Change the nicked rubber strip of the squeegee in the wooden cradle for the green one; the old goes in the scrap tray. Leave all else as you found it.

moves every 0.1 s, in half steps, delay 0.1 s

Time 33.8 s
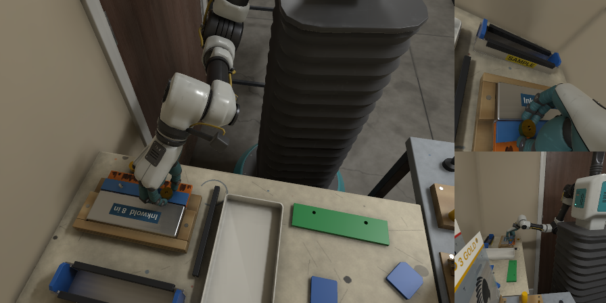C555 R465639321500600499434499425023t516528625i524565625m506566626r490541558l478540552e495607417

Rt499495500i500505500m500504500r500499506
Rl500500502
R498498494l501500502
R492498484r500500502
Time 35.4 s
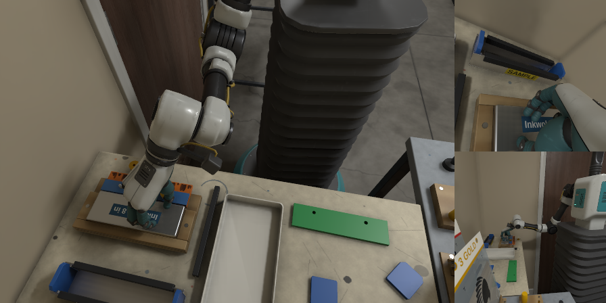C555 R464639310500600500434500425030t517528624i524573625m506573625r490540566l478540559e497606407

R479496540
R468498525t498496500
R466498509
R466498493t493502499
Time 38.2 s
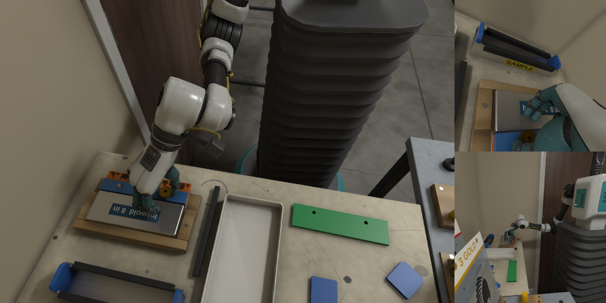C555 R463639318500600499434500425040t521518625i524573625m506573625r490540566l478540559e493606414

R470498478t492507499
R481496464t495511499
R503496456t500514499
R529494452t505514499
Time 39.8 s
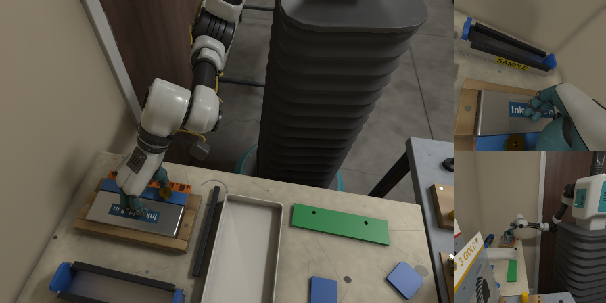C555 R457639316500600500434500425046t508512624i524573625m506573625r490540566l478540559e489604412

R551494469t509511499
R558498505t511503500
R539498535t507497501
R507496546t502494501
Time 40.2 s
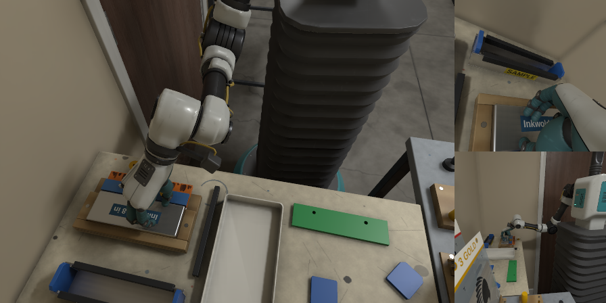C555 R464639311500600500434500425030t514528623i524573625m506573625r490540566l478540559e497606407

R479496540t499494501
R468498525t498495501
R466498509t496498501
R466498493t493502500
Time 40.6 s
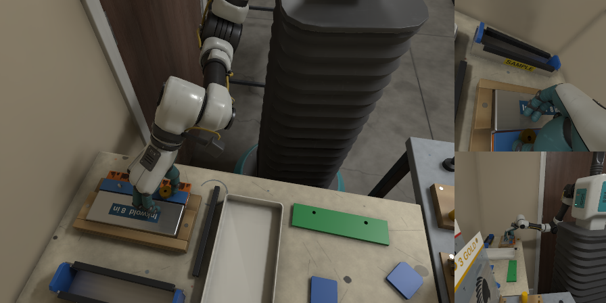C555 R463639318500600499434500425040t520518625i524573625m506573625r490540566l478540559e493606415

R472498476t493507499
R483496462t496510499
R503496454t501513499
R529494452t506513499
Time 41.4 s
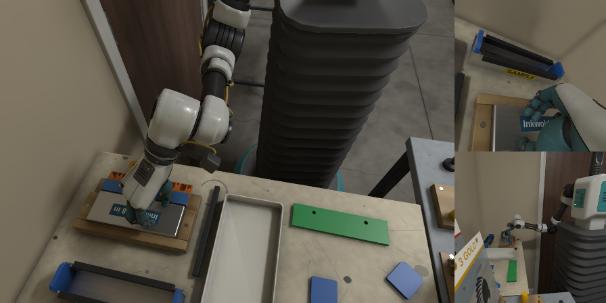C555 R464639311500600500434500425030t514528624i524573625m506573625r490540566l478540559e497606407

R495494556t499494501
R493494532
hold
hold
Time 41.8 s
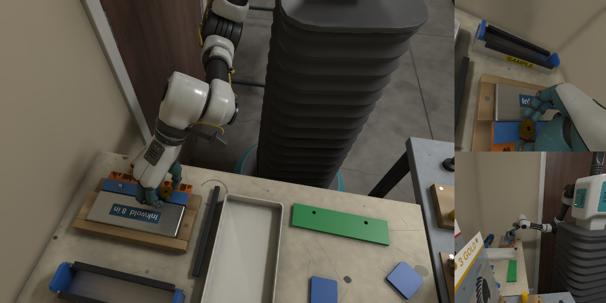C555 R465638321500600499434500425036t516522625i524573625m506573625r490540566l478540559e494607417

hold
hold
R496500488
R490502480
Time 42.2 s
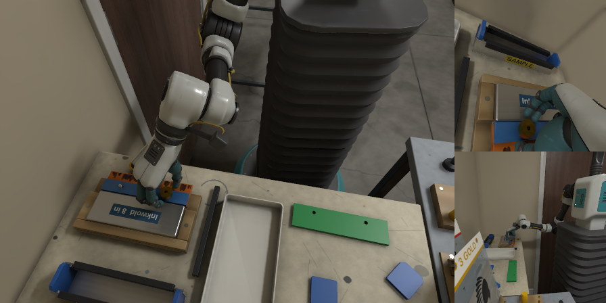C555 R465638320500600500434500425037t516522625i524573625m506573625r490540566l478540559e494607417

R480500486
R474498498
R468496495
R468498485t498506499
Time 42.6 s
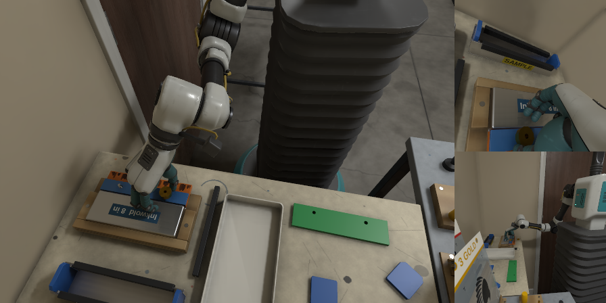C555 R462639318500600500434500425042t517516625i524573625m506573625r490540566l478540559e492606415

R476496472t497511498
R489496460t499516498
R515496452t505517498
R543498457500500500500t510513499
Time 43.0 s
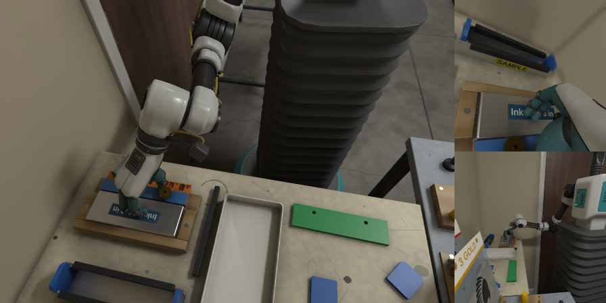C555 R457639315500600500434500425042t506516624i524573625m506573625r490540566l478540559e490604411

R556498491t506503500
R550496527t502497501
R523494558t499494502
R501494566t499494501
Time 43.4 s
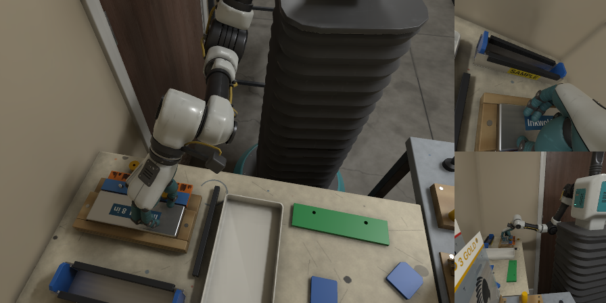C555 R465639312500600500434500425031t516527623i524573625m506573625r490540566l478540559e498607407

R493494546
hold
R502496500500498500500
hold
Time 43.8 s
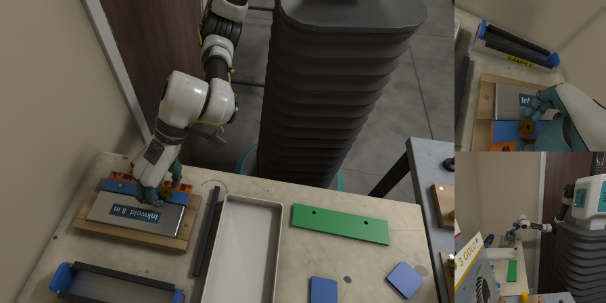C555 R465638321500600500434500425037t515521624i524573625m506573625r490540566l478540559e494607417

hold
R502498500t500505500i500496500m500495500
R502498500500498500500
Ri500496500m500495500
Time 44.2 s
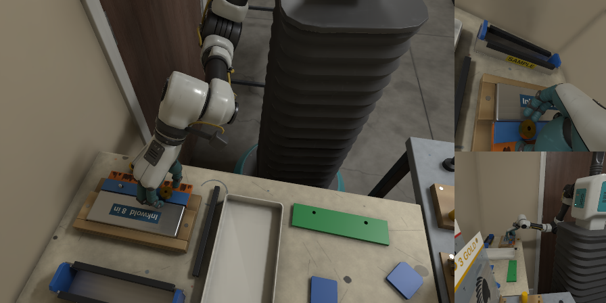C555 R465638320500600500435500424035t515522624i524572625m506572625r490540566l478540559e494607417

R502496500500498500500t500503500i500496500m500495500
R502496500500496500500t500503500i500496500m500495500
Ri500496500m500495500
R502498500t499503500i500496500m500499499
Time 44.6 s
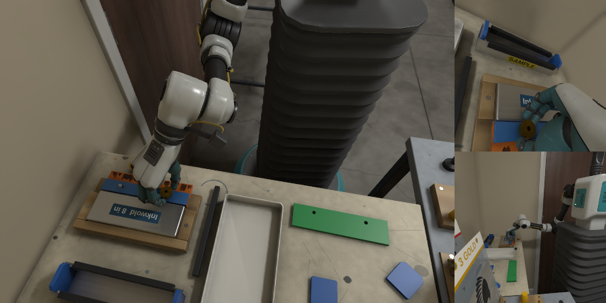C555 R465638320500600500436500423024t516527624i524567625m506565626r490540566l478540559e493607417

R502498500500494500500t499499500i500496500m500500499
R502498500500476500500i500496500
R502498500500456500500t500503500i499499500m500498500
R502496502500430500500t501510498i499497499m500495499r500501498l500500499
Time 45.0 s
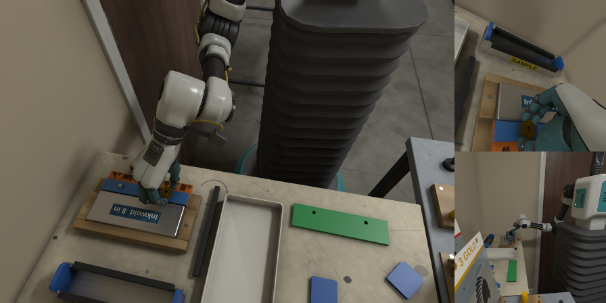C555 R465638320500600500441500419022t515527624i524563625m506565625r490540566l478540559e491606418

R502496502500410500500t501516496i499494498m500492498r500500497l501500497
R500496502500400500500t501517495i499492497m500492497r500500497
R500494500498400500500t501517495i499491497m500490496r500500497
R502492500498410500500r500500497l500500498
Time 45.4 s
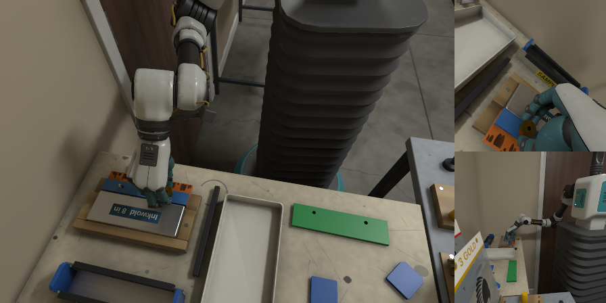C555 R465638320500600501492501400019t515530624i524562625m506564625r490540563l479540557e475597423

R502488498498426500500r500500497l500500498
R502488498500456498500r500500497l500501498
R502492500500482498500
Rr500501497l500501498
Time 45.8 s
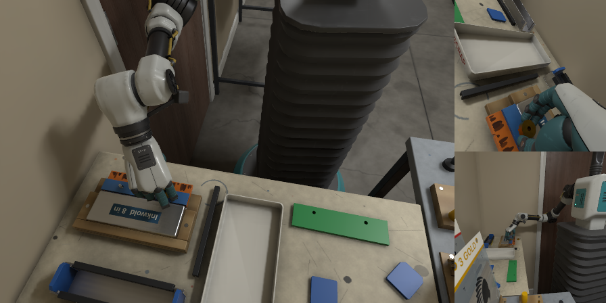C555 R465637320500600500541500409018t515529624i524562625m507563625r490540560l479540554e466589420

hold
hold
R504486502500496500500i498493498r499501499l500501498
R510478510500488500500
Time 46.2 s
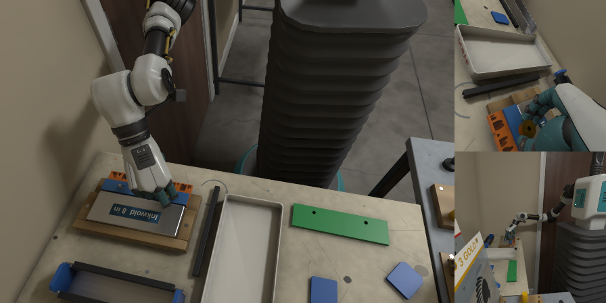C555 R465637320500600500542500409018t515529624i524562625m507563625r491541557l479541552e466588420

R524482526500470502500
R539492545500450500500r500502499
R553498559500434500500
R555504563500428500500
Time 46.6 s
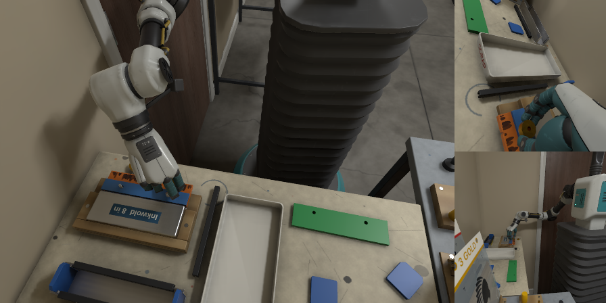C555 R469635325500600500559500419019t515529624i524562625m507563625r490542556l478542551e462584422

R547524553500440500500
R531546537500458500500
R518554518502478498500
R508548506
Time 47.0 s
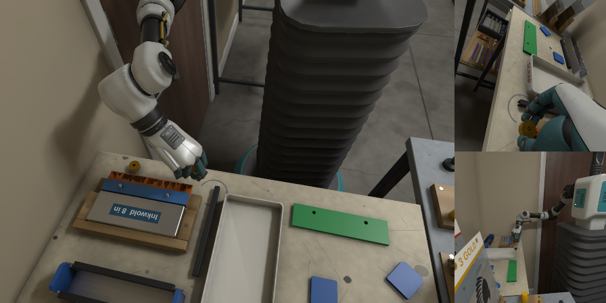C555 R477639335500600499585500448019t515529624i524562625m507563625r490543556l478542550e462585424

R504536500
R502526500
R502514500
hold
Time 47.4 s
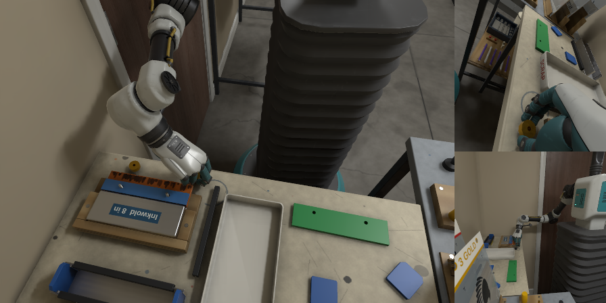C555 R478648336501600500587500451019t515529624i524562625m507563625r490543556l478542550e467590423

hold
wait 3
R502498498
hold
hold
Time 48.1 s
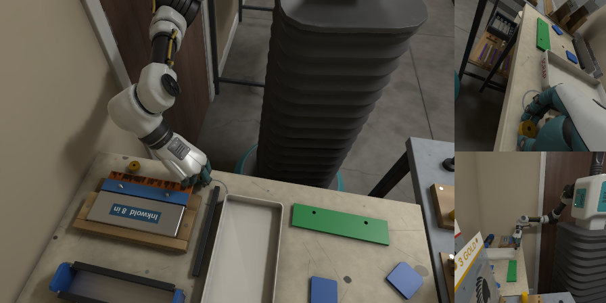C555 R478649336500600500587500451019t515529624i524562625m507563625r490543556l478542550e468591423

hold
Rt500508498i500496499m500495498
Rt499500500i500499500m500499500
Rt500498500i500502500m500502500
Rt500496500i499504500m500504500
Rt500491500i500510500m500510500r500499502l500499501
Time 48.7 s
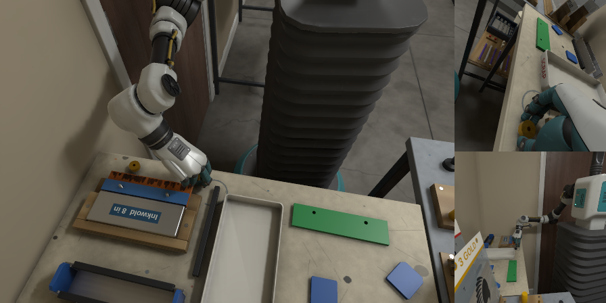C555 R478649336500600500587500451021t515528624i524563625m507564626r490543556l478542550e468591422

Rt500490500i500510500m500510500r500496504l501498505
Rt500491500i500506500m500506500r500499505l500499504
Rt500494500m500503500r500499503l501498504
R502490500r500501504l500499504
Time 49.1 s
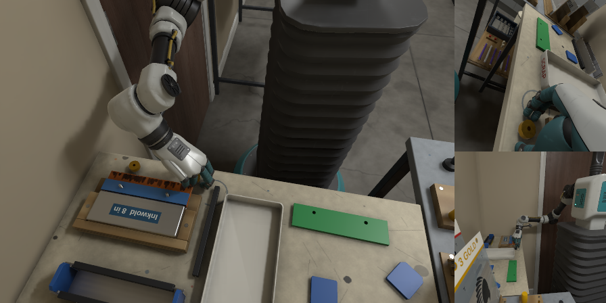C555 R478649336500600500587500451040t515519624i524573625m507574625r490540560l478540554e468591422

R502472500t500499500l501499504
R500452498500502502500t500503500m500499500r500501503
R498440498500506500500t500504500r500500502
R488446492500520500500m500498500l500500501
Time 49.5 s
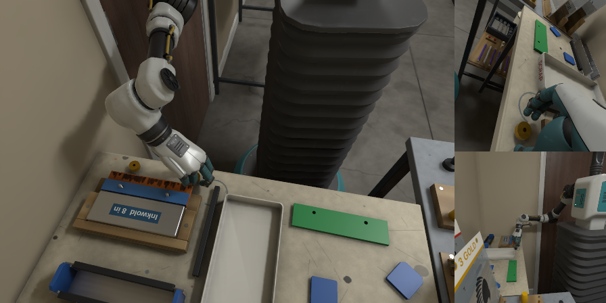C555 R478644336500600500587500451043t515517624i524573625m507575625r490541564l479539559e466588423

R476464484500542500500t500502500r500499501
R466476475500556500500r500499501
R464484473500560500500
R468484475498554500500
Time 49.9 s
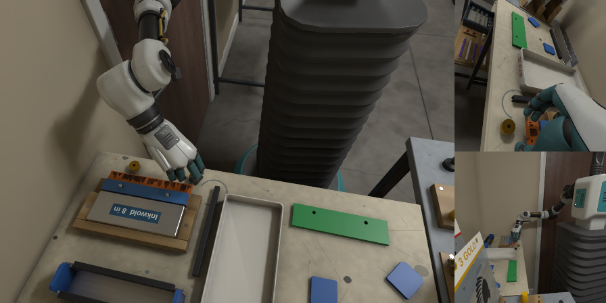C555 R474637333500600500573500432039t515520624i524573625m507573625r490541565l479539559e459581426

R474488480498544500500
R484492488500528500500
hold
hold
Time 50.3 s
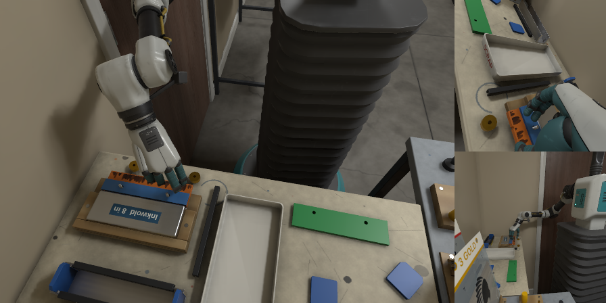C555 R468635329500600500549500413038t515520624i524573625m507573625r490540566l479539559e458579428

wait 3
Rt500499500i500502500
Rt500493502i499510502m499490495
Rt500481501i496521501m498478479
Rt500473499i495526499m499472459
